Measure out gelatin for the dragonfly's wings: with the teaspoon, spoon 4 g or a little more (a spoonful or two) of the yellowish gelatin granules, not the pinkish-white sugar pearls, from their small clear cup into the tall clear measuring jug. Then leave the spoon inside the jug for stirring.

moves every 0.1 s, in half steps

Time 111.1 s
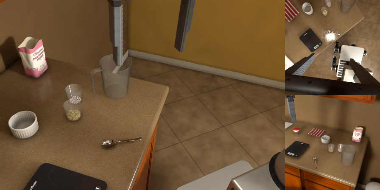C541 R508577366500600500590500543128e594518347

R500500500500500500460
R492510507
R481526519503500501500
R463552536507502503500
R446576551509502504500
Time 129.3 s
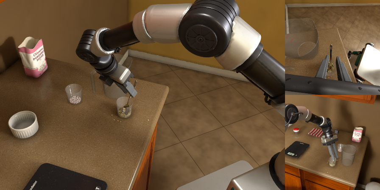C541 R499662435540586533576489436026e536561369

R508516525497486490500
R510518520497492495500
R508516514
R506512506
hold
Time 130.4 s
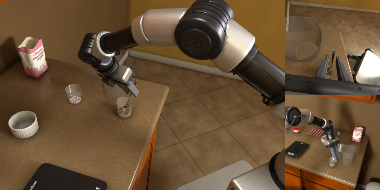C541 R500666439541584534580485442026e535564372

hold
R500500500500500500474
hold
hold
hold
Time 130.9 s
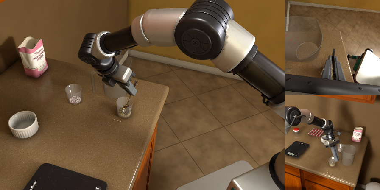C541 R500666439541584534580485442007e535564372

R500496500
R501490502
R503480501503502501500
R505466501504506502500
R508456502506510506500
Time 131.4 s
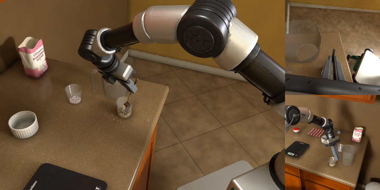C541 R501662440541584535579486440007e536562371

R511448503507514508500
R513444502510518508500
R514444501512522509500
R516448500512524509500
R514458501511522507500
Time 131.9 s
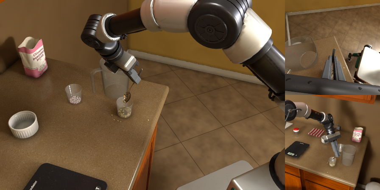C541 R503652440540584535571495430007e540555368

R511472503508518505500
R505484501
hold
R500498500
hold
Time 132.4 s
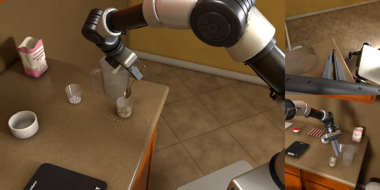C541 R505648440541584535566499425007e540553367

hold
hold
R497504499504500495500
R495508496511500487500
R488512491520500479500
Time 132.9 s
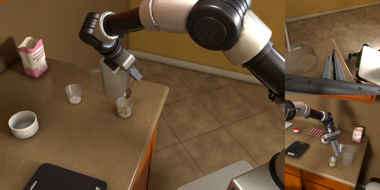C541 R504649440545581537566499425007e539555367

R484516489525500471500
R483520487530502468500
R483522487531502465500
R482526485531500465500
R482530485531498465500
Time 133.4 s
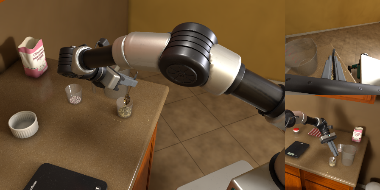C541 R501653437562559552565499424007e527572360

R485534486528498469500
R487536489524500474500
R495532499508500493500
R503528510488500512500
R509520515477500528500
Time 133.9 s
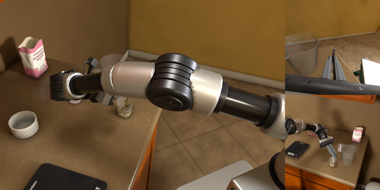C541 R499660436566550556565500424007e521588358

R512520516471500534500
R507520512470500536500
R505520509469500537500
R501520502469500537500
R500520496471500534500
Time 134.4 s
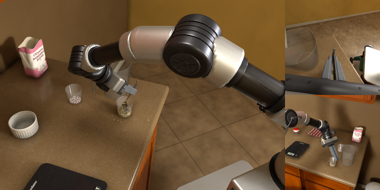C541 R500664439549576542565500424007e529570365

R499516491475500529500
R500512488479500524500
R502504492482500520500
R503498498482500520500
R509494504479500524500
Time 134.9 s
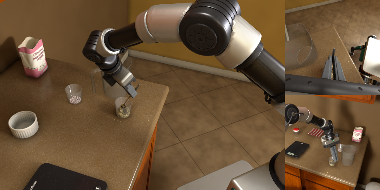C541 R501666437535589530565500424007e537560370

R515496510474500530500
R517498513471500534500
R517502513470500536500
R516506511469502537500
R515510510469502537500
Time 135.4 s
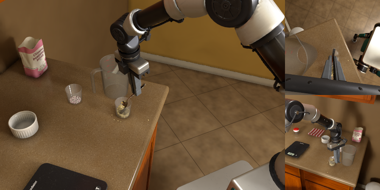C541 R504666439512599510565500424007e550550381

R512510509469500537500
R508508505469500537500e576492573
R504508502469500537500
R500508500469500537500
R497508499469500537500
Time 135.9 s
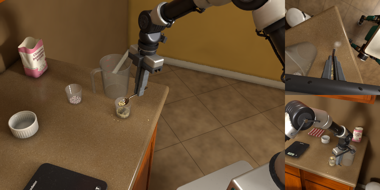C541 R506668440486598487565500424007e565549396

R497508499469500537500
R499508498469500537500
R500504500470500536500
R500486500475502532500
R500460500481504523500
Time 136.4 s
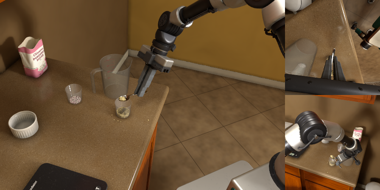C541 R506668440462587468565500424007e578555409

R499428505491508512500
R500402512497510502500
R498390524502512496500
R498390539505514492500
R492402561505516490500
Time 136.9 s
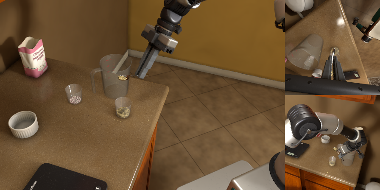C541 R505650444459586470559500420007e583547405

R487420580507518489500
R485456600506520487500
R484488605507522489500
R486514593507520489500
R488526570507516491500
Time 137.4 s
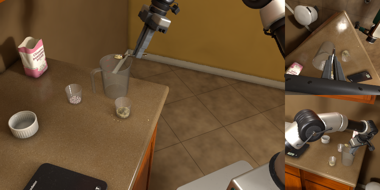C541 R502642464463591480546499411007e576554407

R492522542506510494500
hold
hold
hold
hold
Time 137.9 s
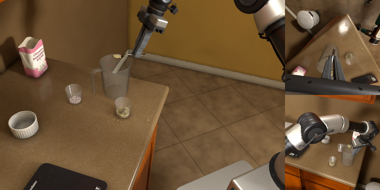C541 R501644468464592483544500410007e574557409

hold
R500500500
R499498503502498496500
R500492507510492489500
R497484511522482478500
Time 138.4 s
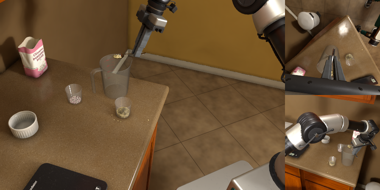C541 R502643469468593485546501411007e573557409

R494474513533472466500
R489468513543466455500
R485466514547466451500
R483466510550466447500
R479468508551466449500
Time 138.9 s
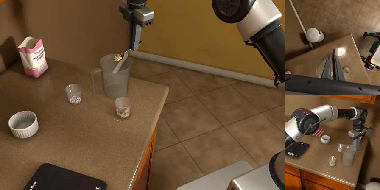C541 R499637471500599511567508426007e559558399

R476472503551464449500
R473474498552464450500
R470478492555464451500
R468480489556464453500
R467484485555464455500e449496407
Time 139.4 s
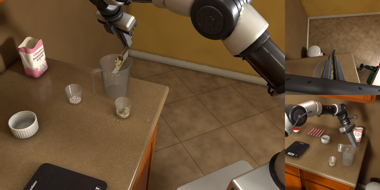C541 R493632470525582551586505450007e544558382

R468486482557462459500
R473490481548466467500
R482492485532476479500
R493488492514492492500
R502472496500506500500
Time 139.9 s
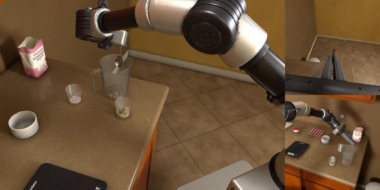C541 R489630467527561574594500466007e537557367

R514450485489518504500
R529434459480530510500
R544442429475540513500
R554474403473544514500
R557518393476544514500
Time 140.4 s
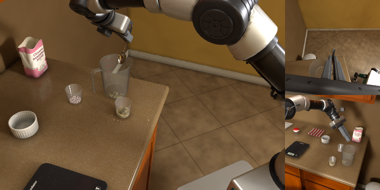C541 R496620455537573557584500445007e541552368

R553562398478540513500
R546592414482536513500
R536616436484532512500
R527618456487526513500
R520604474490520511500
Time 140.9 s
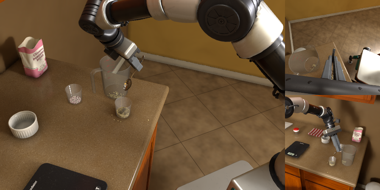C541 R505641440542582538568500427007e543550366

R511574487492512507500
R506542494
hold
hold
hold
hold
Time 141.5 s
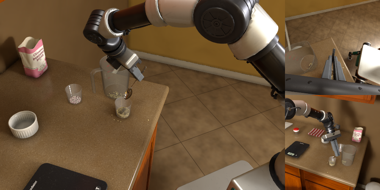C541 R506648439541584535565499424007e542552368

R495502496506502494500
R491506493512502488500
R484512489519500477500
R479518485525500471500
R475520482529498466500
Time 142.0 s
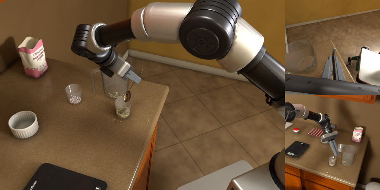C541 R503650437551574543565499424007e536559365

R475522482531498465500
R478526483531500465500
R481530484531500465500
R482534485529500466500
R486536488523500472500
